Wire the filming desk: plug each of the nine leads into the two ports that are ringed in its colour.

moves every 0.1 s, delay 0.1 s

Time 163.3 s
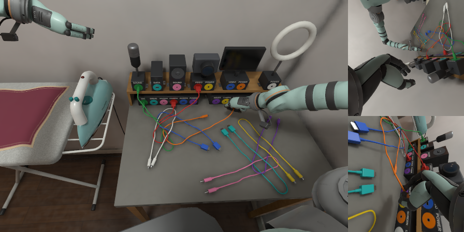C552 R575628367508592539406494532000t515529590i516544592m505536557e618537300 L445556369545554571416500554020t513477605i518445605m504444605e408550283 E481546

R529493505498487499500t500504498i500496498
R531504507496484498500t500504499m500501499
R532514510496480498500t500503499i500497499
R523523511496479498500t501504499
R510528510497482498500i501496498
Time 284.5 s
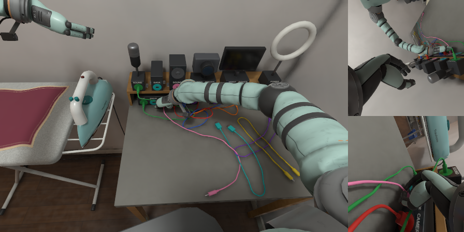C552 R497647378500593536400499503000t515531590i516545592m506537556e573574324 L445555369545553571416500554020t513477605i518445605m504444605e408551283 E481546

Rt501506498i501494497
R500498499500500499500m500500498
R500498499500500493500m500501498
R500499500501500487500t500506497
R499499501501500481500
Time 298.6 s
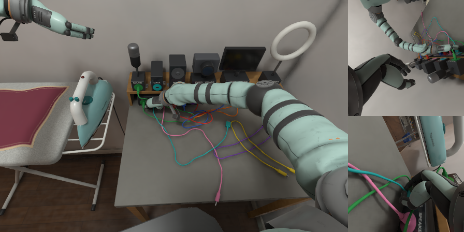C552 R485647378492593536400491503000t515531591i516546592m505537556e565574326 L445555369545553571416500554020t513477605i518445605m504444605e408551283 E481546

Rt500505498m500500499
Ri501494497m500501498
Rt500506497m500500498
Rm500500498
R500498501m500500498
R500498503
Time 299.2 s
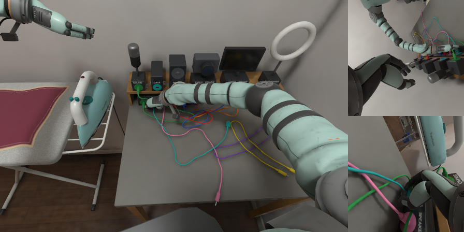C552 R485647378492593536400491503000t515531590i516545592m505537553e565574326 L445556369545553571416500554020t513477605i518445605m504444605e408551283 E481546

R501498506
R501498508
R502498509
R502498510
hold
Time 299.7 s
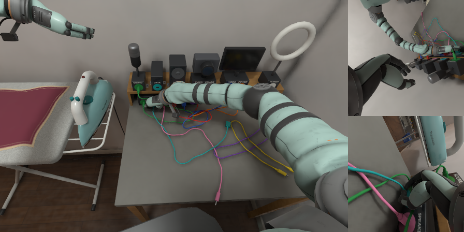C551 R485647381492593536400491503000t516531590i516545592m505537553e563576326 L445555369545553571416500554020t513477605i518445605m504444605e409551284 E481546

R503499506
hold
hold
hold
R503499503
R503499500
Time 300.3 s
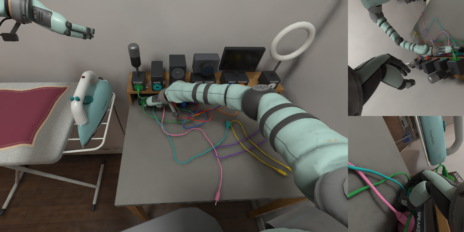C551 R485647380492593536400491503000t516531590i516545592m505537553e563576326 L445555369545553571416500554020t513477605i518445605m504444605e409551284 E481546

R502499497
R502498495
R501497495
hold
Rt501504498i501495497
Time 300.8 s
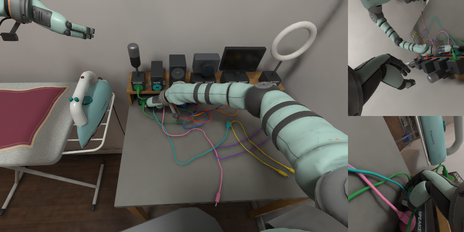C552 R485647378492593536401490503000t514531590i516545592m505537553e565574325 L445556369545554571416500554020t513477605i518445605m504444605e408551282 E481546

Rt501504499i501496498m500500501
hold
Rt501501499i500499498m500500503
Rt500496500i499505499m500500505
Rt500493500i499509500m500501506
Rt500493500i498509500m500500505
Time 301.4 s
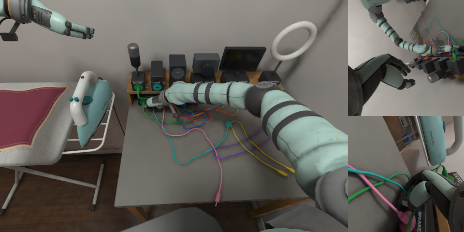C552 R485647378492593536401491503001t514529591i516548591m505537557e565574325 L445556369545553571416500554020t513477605i518445605m504444605e408551282 E481546

Rm500499504
Rm500499503
hold
R500497498
R500493496e499493503
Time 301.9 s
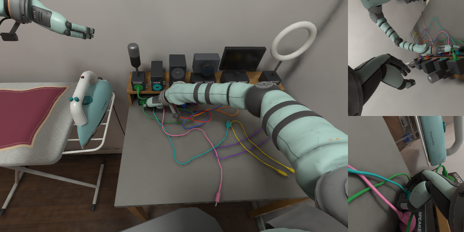C552 R485647378492593536401491503010t514523591i514556592m505537562e565574325 L445556369545553571416500554020t513477605i518445605m504444605e408551282 E481546

R501489492
R502485485
R504482476
R510484465
R517487458
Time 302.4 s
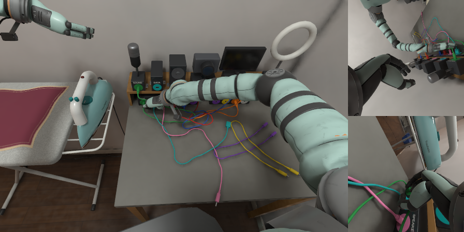C552 R488640368493593536400491503010t514523591i514556592m505537562e573566326 L445556368546553571416500554020t513477605i518445605m504444605e409551282 E481546

R523491454500501500500
R528494454500502500500
R534496460501503500500
R540497466501505499500
R545498474501507499500
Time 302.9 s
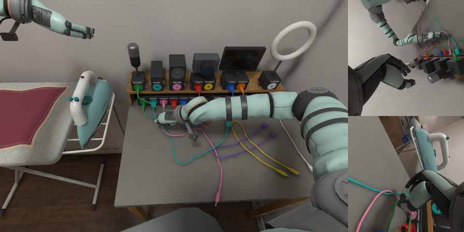C552 R504637347495592538401491508011t514523591i514556592m505537562e597572315 L445555369545553571416500554020t513477605i518445605m504444605e408551282 E481546

R550499481502508499500
R553499484503509499500
R554498484503510499500
R553498485503510498500
R552499486503509498500
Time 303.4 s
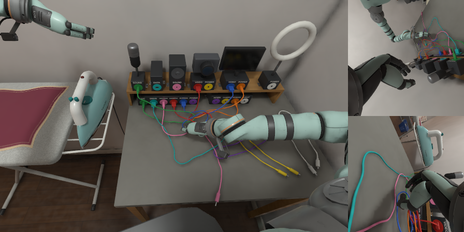C552 R532636338503590543404491525011t514523591i514556592m505537562e618568297 L445555369545553571416500554020t513477605i518445605m504444605e408551283 E481546

R550500489503509499500
R545501495502508499500
R538503506502507499500
R531506517502506499500
R526508524501505499500
